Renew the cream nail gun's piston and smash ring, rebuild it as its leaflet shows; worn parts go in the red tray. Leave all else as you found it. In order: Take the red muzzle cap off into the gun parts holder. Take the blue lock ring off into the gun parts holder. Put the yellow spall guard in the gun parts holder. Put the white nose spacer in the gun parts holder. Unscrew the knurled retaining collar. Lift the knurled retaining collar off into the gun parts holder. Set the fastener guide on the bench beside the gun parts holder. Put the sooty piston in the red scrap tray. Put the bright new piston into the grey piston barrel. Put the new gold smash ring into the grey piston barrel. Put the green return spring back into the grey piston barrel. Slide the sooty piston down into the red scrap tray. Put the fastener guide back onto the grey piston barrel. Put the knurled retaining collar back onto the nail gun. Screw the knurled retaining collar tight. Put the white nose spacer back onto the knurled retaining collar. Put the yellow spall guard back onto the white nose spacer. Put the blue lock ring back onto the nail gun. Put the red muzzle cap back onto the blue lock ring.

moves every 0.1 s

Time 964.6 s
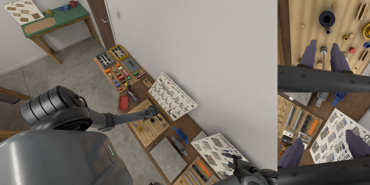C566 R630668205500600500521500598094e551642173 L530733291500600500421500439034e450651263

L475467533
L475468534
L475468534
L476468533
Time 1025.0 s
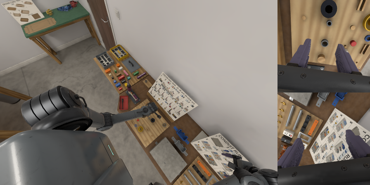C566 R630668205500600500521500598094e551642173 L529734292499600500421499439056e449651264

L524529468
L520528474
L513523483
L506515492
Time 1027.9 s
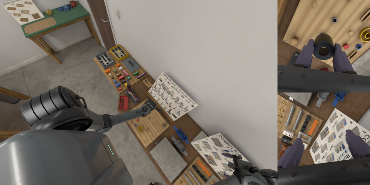C566 R630668205500600500521500598094e551642173 L525726298500600500452500412043e446651261

L473470536501481500500
L473470536501482501500
L474470536500482501500
L474469537500481500500
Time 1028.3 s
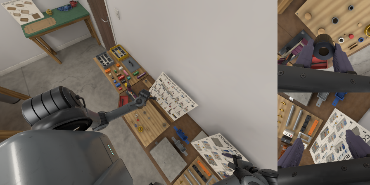C566 R630668205500600500521500598094e551642173 L511711316500600500482500402043e439651265

L474469537500481500500
L473470536500481501500
L474470536500481501500
L474469536500482500500e494498517
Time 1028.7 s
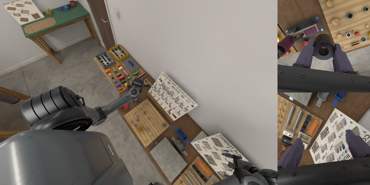C566 R630668205500600500521500598094e551642173 L499698332500600500511500401043e435651273

L474469536500482500500
L473469536500481500500
L473470537500481500500
L472471537500481501500
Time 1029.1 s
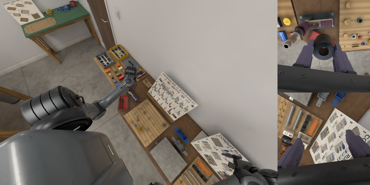C566 R630668205500600500521500598094e551642173 L489686346501600500536500407043e433649281

L472475538500481501500
L473484536500482500500
L477494531500482500500
L485503521500481501500
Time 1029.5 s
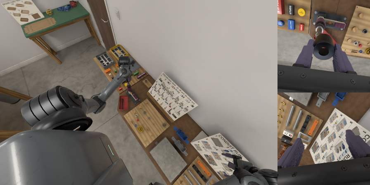C566 R630668205500600500521500598094e551642173 L476679363500600499564499423043e432647291

L492508511501482501500
L497507504501490500500
L499503501500497500500
hold
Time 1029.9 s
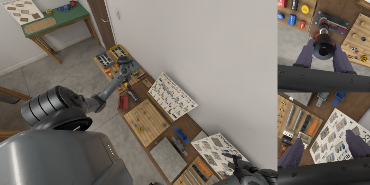C566 R630668205500600500521500598094e551642173 L475681364500600500574500432043e433646292

L500499500
hold
L500503500
L500507500
L500509499
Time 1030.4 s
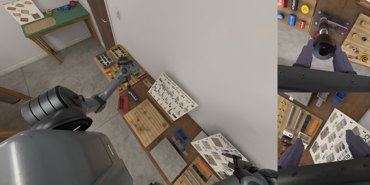C566 R630668205500600500521500598094e551642173 L475683364500600500574500432043e433646292

L500511500
L500517500
L501524500
L501527500
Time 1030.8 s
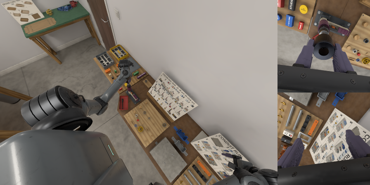C566 R630668205500600500521500598094e551642173 L475691364500600499574500432043e437648289

L500526500
L499526500
L500526500
L501520500
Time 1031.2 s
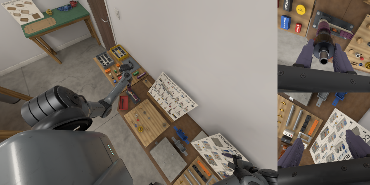C566 R630668205500600500521500598094e551642173 L475703364500600499574500432043e444649284

L500514500
L500508501
L500505500
L500502500
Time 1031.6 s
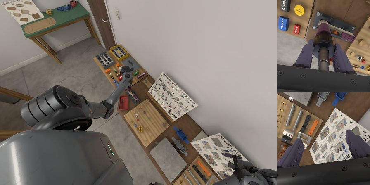C566 R630668205500600500521500598094e551642173 L475708364500600500574500432043e447649283

hold
hold
L500500500501523500500
L500501500500545500500
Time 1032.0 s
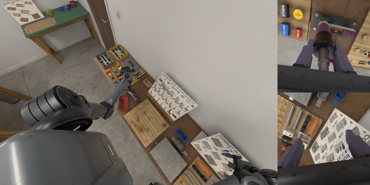C566 R630668205500600500521500598094e551642173 L475708364500600500555500417043e446649283

L500501500500553500500
L500501500500554500500
L500501500500553500500
L500501500500553500500
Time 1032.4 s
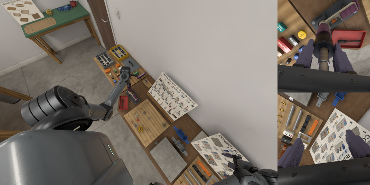C566 R630668205500600500521500598094e551642173 L475708364500600500477500403043e445650280

L500501500500553500500
L500501500500553500500
L500501500500553500500
L500501500500553500500
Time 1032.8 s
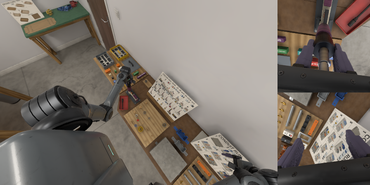C566 R630668205500600500521500598094e551642173 L475708364500600500413500450043e445650279

L500501500500553500500
L500501500500554500500
L500501500500553500500
L500501500500553500500
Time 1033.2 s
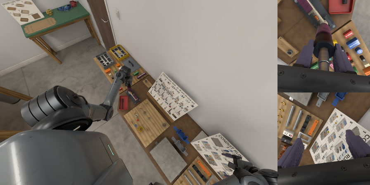C566 R630668205500600500521500598094e551642173 L475708364500600500402500519043e446650279

L500501500500553500500
L500501500499553500500e503498512
L500501500500553500500
L500501500500553500500
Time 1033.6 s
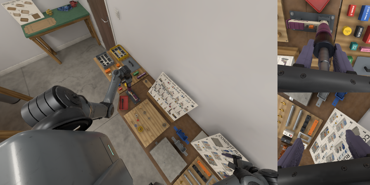C566 R630668205500600500521500598094e551642173 L475708364500600500456500590043e447649283

L500501500500553500500
L500501500500553500500
L500501500500553500500
L500501500500553500500e499498509
